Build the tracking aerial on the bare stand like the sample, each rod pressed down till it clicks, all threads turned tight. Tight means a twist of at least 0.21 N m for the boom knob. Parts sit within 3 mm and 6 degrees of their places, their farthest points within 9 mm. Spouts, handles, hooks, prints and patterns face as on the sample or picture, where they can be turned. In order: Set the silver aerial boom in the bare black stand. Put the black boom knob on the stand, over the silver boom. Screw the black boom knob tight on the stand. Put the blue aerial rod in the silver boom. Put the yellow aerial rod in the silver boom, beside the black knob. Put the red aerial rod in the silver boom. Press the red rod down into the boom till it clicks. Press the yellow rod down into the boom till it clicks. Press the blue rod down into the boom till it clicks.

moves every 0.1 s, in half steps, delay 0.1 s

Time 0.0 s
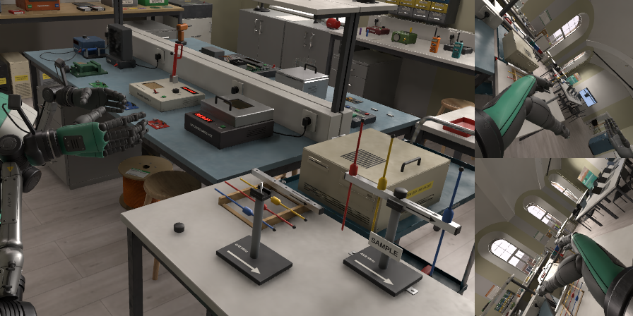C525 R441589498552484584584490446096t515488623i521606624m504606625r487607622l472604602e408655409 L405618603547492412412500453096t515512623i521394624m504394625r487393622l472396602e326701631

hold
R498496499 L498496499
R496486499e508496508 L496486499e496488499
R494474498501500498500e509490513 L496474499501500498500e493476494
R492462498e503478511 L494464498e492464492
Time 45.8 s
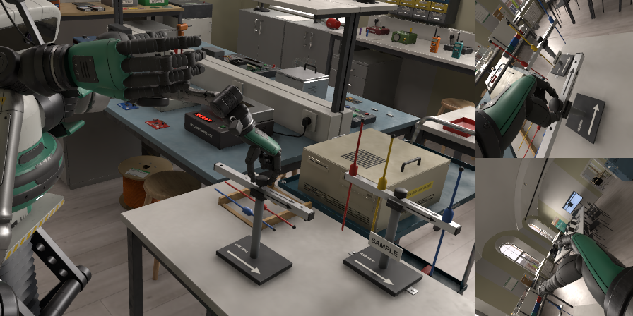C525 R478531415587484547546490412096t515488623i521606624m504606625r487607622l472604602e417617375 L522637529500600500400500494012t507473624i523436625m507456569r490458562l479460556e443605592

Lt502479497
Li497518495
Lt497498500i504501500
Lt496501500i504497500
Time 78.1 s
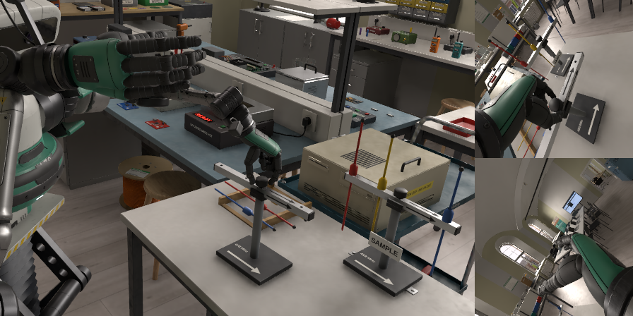C525 R478531415587484547546490412096t515488623i521606624m504606625r487607622l472604602e417617375 L522638529500600500400500494016t516476624i515433624m507456569r490458562l479460556e443605592

Lt497484496
Lt496483496i503517495
Li504517495
Lt497481496i505517495
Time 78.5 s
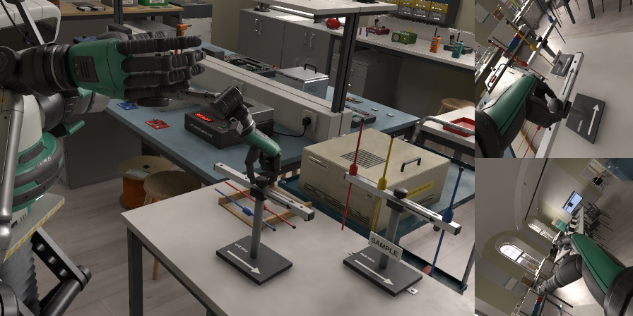C525 R478531415587484547546490412096t515488623i521606624m504606625r487607622l472604602e417617375 L522638528500600500400500494015t513475624i516435625m507456569r490458562l479460556e443605592

Lt497480496i504518494
Lt498479496i503518494
Lt501479497i501518495
Lt503479497i499518495
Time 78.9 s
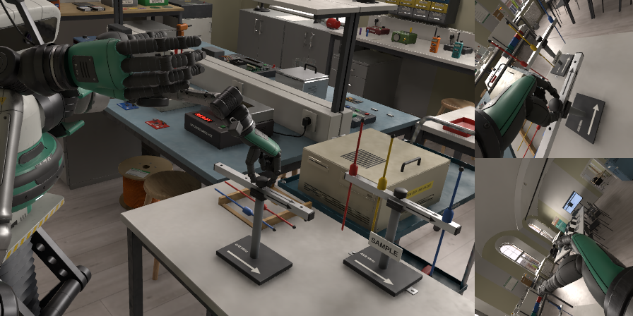C525 R478531415587484547546490412096t515488623i521606624m504606625r487607622l472604602e417617375 L522638528500600500400500494010t504472624i526438625m507456569r490458562l479460556e443605592

Lt496496500i503502500
Lt496499500i504499500
Lt495501500i503497500
Lt498502500i501496500
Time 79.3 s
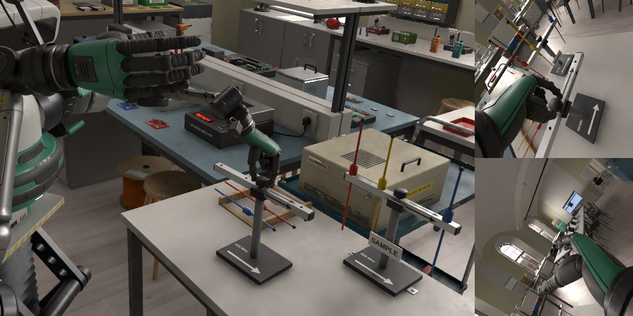C525 R478531415587484547546490412096t515488623i521606624m504606625r487607622l472604602e417617375 L522638529500600500400500494007t498470624i532440625m507456569r490458562l479460556e443605592

Lt505506500i495493500
Lt514508500i488491500
Lt518507500i484493500
Lt514503499i487498500
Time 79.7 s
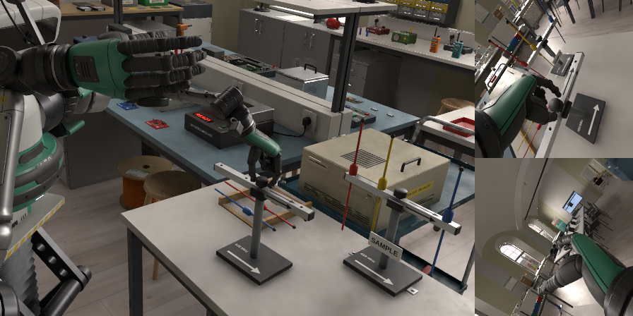C525 R478531415587484547546490412096t515488623i521606624m504606625r487607622l472604602e417617375 L522638529500600500400500494018t507477625i524431625m507456569r490458562l479460556e443605592

Lt507494498i494507499
Lt502486497i500515497
Lt501482496i502518495
Lt497484496i503517495
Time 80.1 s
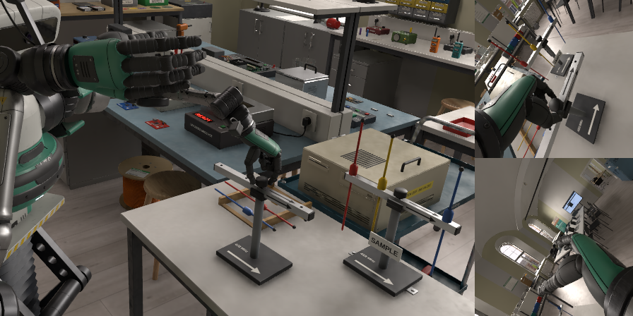C525 R478531415587484547546490412096t515488623i521606624m504606625r487607622l472604602e417617375 L522638529500600500400500494015t516475624i515434625m507456569r490458562l479460556e443605592

Lt497484496
Lt496483496i504517495
Lt497482496i505517495
Lt497481496i505518495
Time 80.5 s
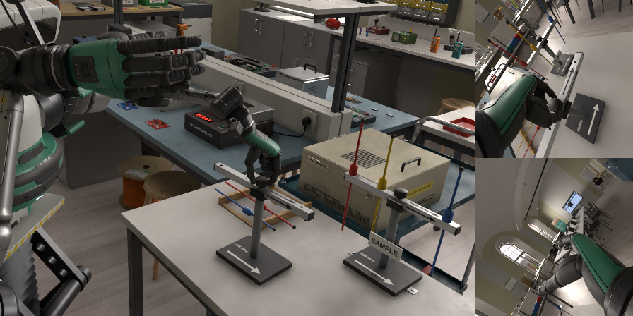C525 R478531415587484547546490412096t515488623i521606624m504606625r487607622l472604602e417617375 L522638528500600500400500494014t511475624i519435625m507456569r490458562l479460556e443605592

Lt498479496i503518494
Lt499479497i501518495
Lt501479497i499518495
Lt504479497
